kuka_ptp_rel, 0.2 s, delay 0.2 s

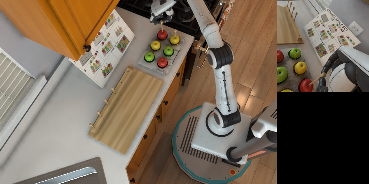R joints 50 32 55 4 104 -113, 569 -401 160, 0 1 -100, 87 49 1, 0, tips 25 50 154, 26 78 157, 9 63 89, -15 61 80, -31 59 72. Torso joints 408. Base. Camera 274 475 1460, 19 -30 -93, -93 -35 -8

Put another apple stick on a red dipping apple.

PTP_REL {A1 0.23, A2 -0.30, A3 1.51, A4 0.60, A5 -1.11, A6 -0.41}
